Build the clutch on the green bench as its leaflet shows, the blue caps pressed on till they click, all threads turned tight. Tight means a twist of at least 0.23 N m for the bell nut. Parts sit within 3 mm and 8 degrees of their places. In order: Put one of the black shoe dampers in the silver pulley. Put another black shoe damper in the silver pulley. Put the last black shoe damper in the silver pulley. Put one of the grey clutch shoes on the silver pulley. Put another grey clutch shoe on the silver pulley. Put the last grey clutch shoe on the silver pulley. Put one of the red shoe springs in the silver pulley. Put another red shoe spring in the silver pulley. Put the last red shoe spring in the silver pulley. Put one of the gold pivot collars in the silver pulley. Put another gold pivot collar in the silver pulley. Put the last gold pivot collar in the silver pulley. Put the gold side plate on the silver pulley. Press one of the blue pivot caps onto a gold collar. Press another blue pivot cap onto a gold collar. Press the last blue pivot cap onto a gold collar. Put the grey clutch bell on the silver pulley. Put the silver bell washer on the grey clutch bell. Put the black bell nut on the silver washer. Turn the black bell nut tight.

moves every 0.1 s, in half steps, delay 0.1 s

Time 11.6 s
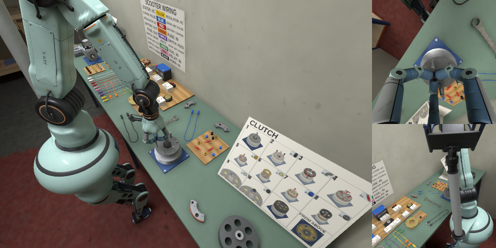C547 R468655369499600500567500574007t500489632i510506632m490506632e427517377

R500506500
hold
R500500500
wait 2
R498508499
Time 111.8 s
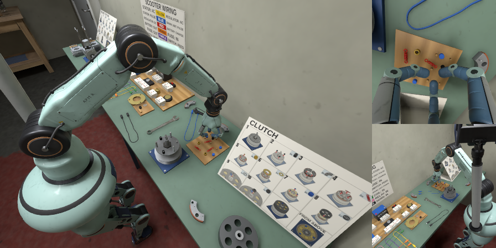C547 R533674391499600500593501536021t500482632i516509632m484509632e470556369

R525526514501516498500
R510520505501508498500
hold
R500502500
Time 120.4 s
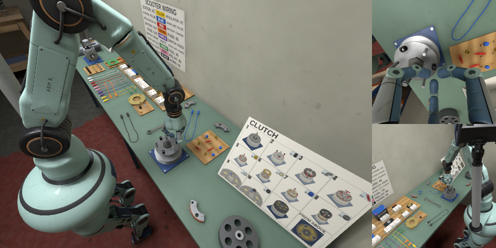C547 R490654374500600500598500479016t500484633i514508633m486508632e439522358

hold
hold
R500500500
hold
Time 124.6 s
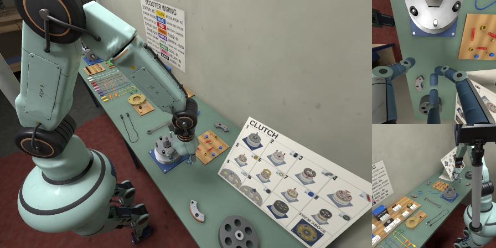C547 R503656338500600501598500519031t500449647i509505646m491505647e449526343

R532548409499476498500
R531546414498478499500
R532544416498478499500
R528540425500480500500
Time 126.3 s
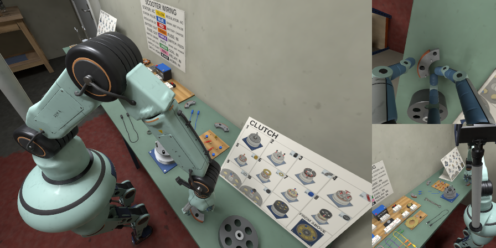C547 R513677306500600500588500548031t500449647i508505646m491505647e467543325

R498524499
R500524500
R500518500
R500514500
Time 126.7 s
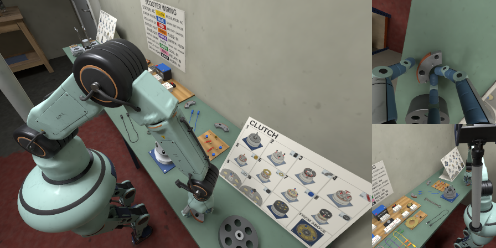C547 R513682306500600500587500549031t500449647i508505646m491505647e469546325

R500508500
hold
hold
Rt500505500i496498500m504498500
hold
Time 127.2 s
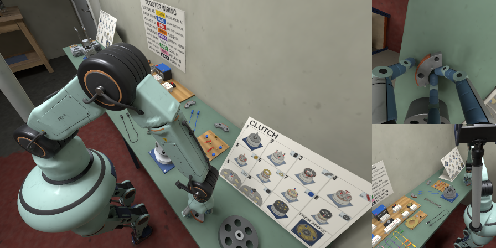C547 R513683306500600500587500548031t500449647i508505646m491505647e470547325

Rt500505500i496498500m504498500
Rt500505500i497498500m504498500
Rt500505500
Rt500505500
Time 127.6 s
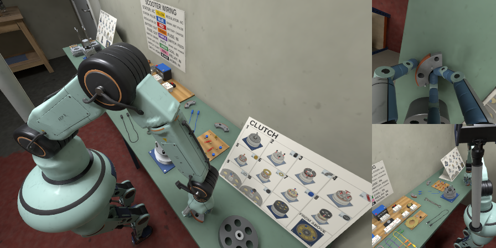C547 R513683306500600500587500548023t500456647i507503648m493503648e470547325

Rt500501500i496499498m504498498
Rt500504499i492496495m508496495
Rt500507498i487494492m513494492
Rt500510498i484493490m516493490
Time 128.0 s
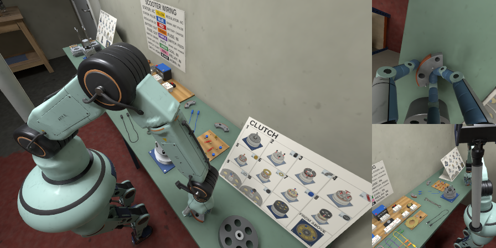C547 R513683306500600500587500548019t500459646i506501647m494501647e470547325

hold
Rt500510498i484493491m516493490
hold
hold
Rm517493490
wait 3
R500494500
R500488500
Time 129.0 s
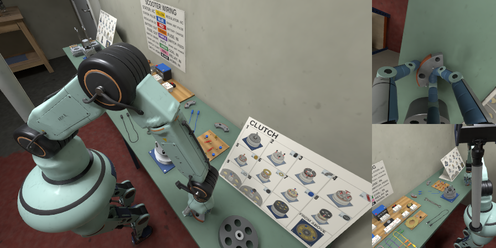C547 R513683306500600500587500548018t500460646i505500647m495500647e469547325

R497480505500498500500
R493476510500496500500
R485474521500494500500
R480474533500494500500
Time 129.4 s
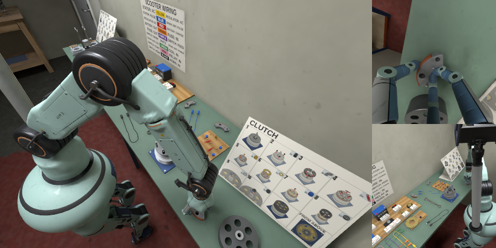C547 R512679307500600500586500550018t500460646i505500647m495500647e467543327

R471472544500492500500
R467470551500490500500
R464468554500488500500t500510498i483493490
R462466557501488502500
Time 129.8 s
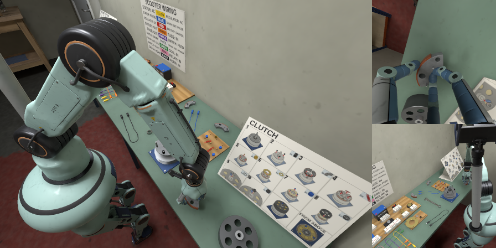C547 R506673317501600500583499556018t500460646i505500647m495500647e460535333

R463466559501488502500
R465466558500488500500
R464466556500490500500
R462466557501490502500
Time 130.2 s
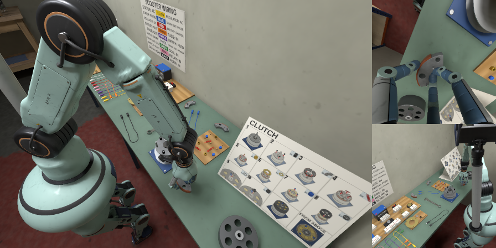C547 R498665330501600500577499563018t500460646i505500647m495500647e451528341

R463466559501488502500
R463466559501488502500
R462466557501488502500
R462466557500488500500
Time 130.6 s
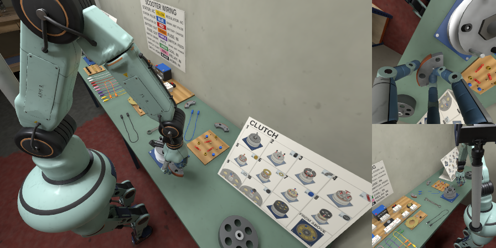C547 R490658343500600500572500570018t500460646i505500647m495500647e441521347

R463466559500488500500
R464466556501488502500
R466468554501490502500
R469470551501490502500
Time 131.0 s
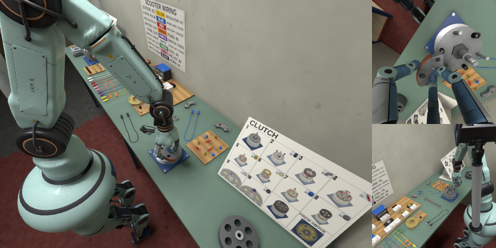C547 R482651356501600499565500576018t500460646i505500647m495500647e430517350

R473478543501490502500
R479490533501492502500
R486506523502492499500
R492518515502494499500
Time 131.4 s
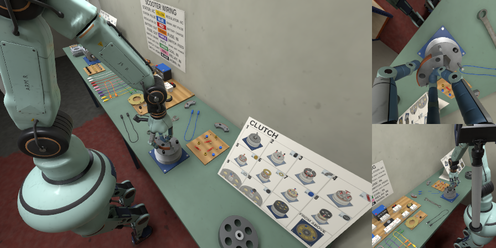C547 R476647365500600499560500580018t500460646i505500647m495500647e425515352

R497520505501496502500
R500514500
R500506500
hold
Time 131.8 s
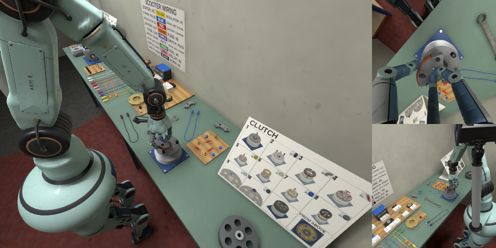C547 R476651366500600500558500582018t500460646i505500647m495500647e428516353

hold
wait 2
R498500501499500498500
R498500499501500496500
R498502499
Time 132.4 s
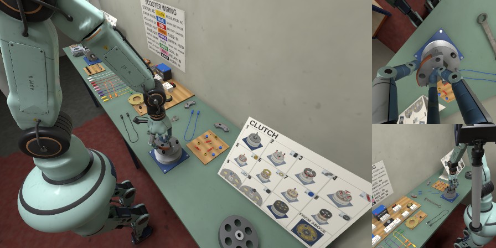C547 R475652366501600500558500582018t500460646i505500647m495500647e428516353

R500506500
R500508500
R500508500
R500508500
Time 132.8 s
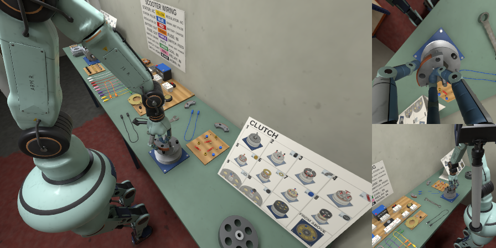C547 R475653366502600500558499582018t500460646i505500647m495500647e429517353

R500508500
R500508500
R500510500
R500510500
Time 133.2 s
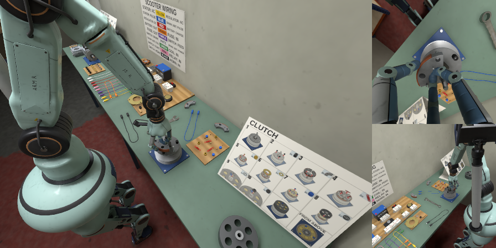C547 R475655366502600500558499582018t500460646i505500647m495500647e431518354

R500508500
R500506500
R500504500
R500504500
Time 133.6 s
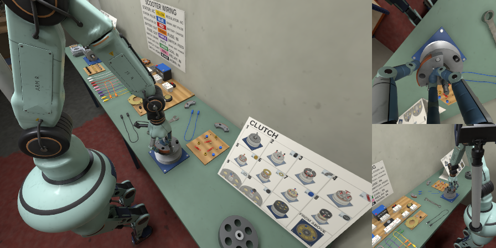C547 R475657366502600500558499582018t500460646i505500647m495500647e433519355

hold
R500502500
R500502500
R500504500
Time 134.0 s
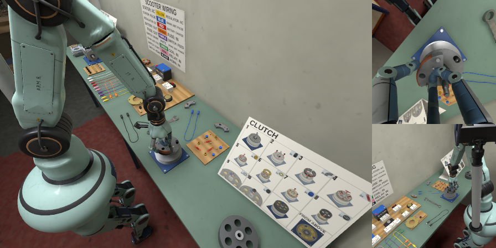C547 R475658366502600500558499582018t500460646i505500647m495500647e434519355

R500506500
R500508500
R500508500
R499508498
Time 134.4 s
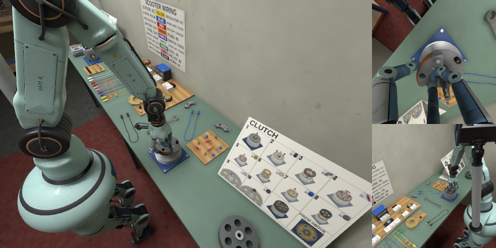C547 R475660366502600500558499582018t500460646i505500647m495500647e436520356

R499508498
R500506500
hold
R500500500
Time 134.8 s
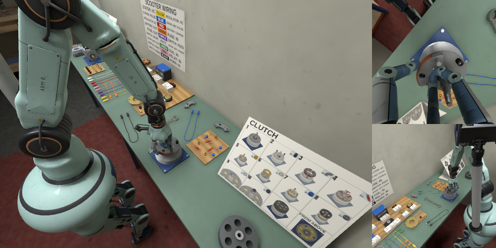C547 R475662366502600500558499582018t500460646i505500647m494500647e437521356

hold
hold
R500502500t500490500i502504500m498504500
Rt500488501
Rt500488501
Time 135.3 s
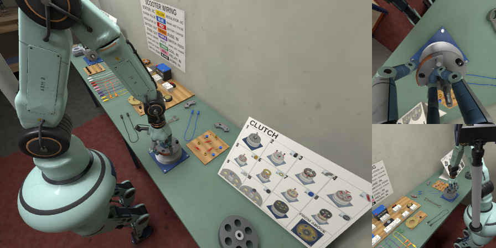C547 R475662366502600500558499582024t500454647i505501646m492502648e437521356

Rt500492500i501504500m498504500
Rt500500499i501505500
R501500502t500503499i500506500m499502499
Ri500506500m500504500
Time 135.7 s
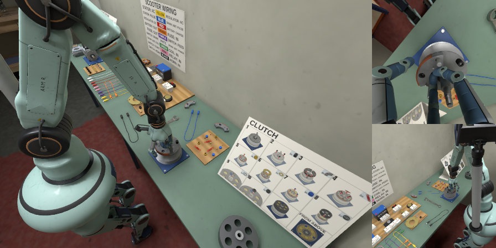C547 R475662366502600500558499582029t500449646i505503645m490504647e437521356

Ri501506500m501505499
Ri504504501m502505499
Ri507501502
Ri507498502m503505500
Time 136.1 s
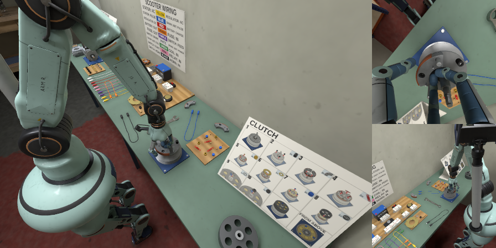C547 R475662366502600500558499582031t500450646i507508645m491505646e437521356

Ri505496502m503503501
R500500500i502495501m501498501
R499494498i500494500m500494500
R498484499i499495500m499494500
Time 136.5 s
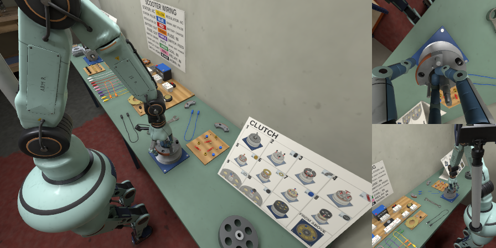C547 R475661366502600500558499582030t500450646i510503646m493506646e436520356

R498466501502506499500i498499500m498497500
R500450500502514499500i497503500m499501500
R504440501501534502500i499504500
R510440505501554502500t500499500
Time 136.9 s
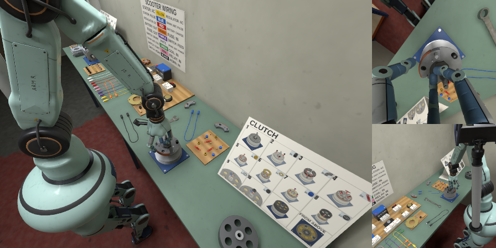C547 R475651366502600501568498573029t500451646i507504646m492504646e427516352

R518442511501568502500
R528450517501576502500
R541466526501582502500
R551486531501582502500
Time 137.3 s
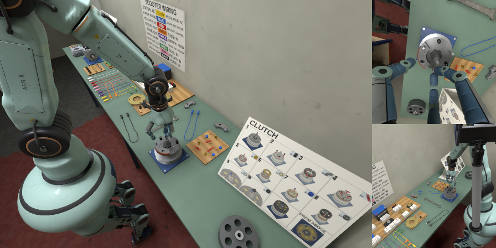C547 R481640369502600501597498525030t500450646i508505646m492505646e423514351

R563506538501584502500
R573522543502584501500
R579534550502584499500
R582540551500582500500
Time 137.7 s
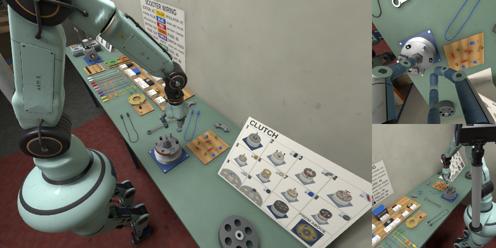C547 R497644379501600500593500463030t500450646i508505646m492505646e437521358

R582544551500582500500
R584546552502584499500
R584544552502582499500
R582544551502580499500
